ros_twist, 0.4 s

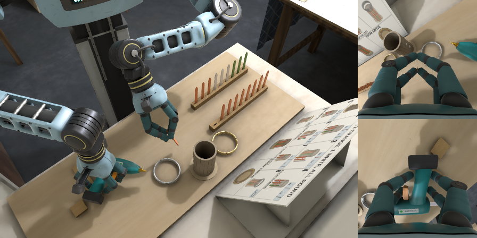R 535 -173 76, 7 -8 -99, -64 -77 2, 29, tips 19 -15 131, 19 31 131, -19 28 132, -19 -34 130. L 513 22 144, 57 14 -81, -18 -94 -29, 0, tips 19 6 131, 19 -7 131, -19 -7 131, -19 7 131. Base. Camera 893 -107 777, -52 23 -82, 43 90 -3

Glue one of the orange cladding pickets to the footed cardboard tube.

right_twist: {linear: {x: 0.000, y: 0.000, z: 0.000}, angular: {x: 0.00, y: 0.00, z: 0.00}}
right_gripper: {position: 0.014}
right_thumb: {thumb_x: 0.000, thumb_y: 0.000, thumb_z: 0.000}
right_index: {index_x: 0.000, index_y: 0.000, index_z: 0.000}
right_middle: {middle_x: 0.000, middle_y: 0.000, middle_z: 0.000}
right_ring: {ring_x: 0.000, ring_y: 0.000, ring_z: 0.000}
left_twist: {linear: {x: 0.069, y: 0.012, z: -0.018}, angular: {x: 0.00, y: 0.00, z: 0.00}}
left_gripper: {position: 0.000}
left_thumb: {thumb_x: 0.000, thumb_y: 0.000, thumb_z: 0.000}
left_index: {index_x: 0.000, index_y: 0.000, index_z: 0.000}
left_middle: {middle_x: 0.000, middle_y: 0.000, middle_z: 0.000}
left_ring: {ring_x: 0.000, ring_y: 0.000, ring_z: 0.000}
cmd_vel: {linear: {x: 0.000, y: 0.000}, angular: {z: 0.000}}
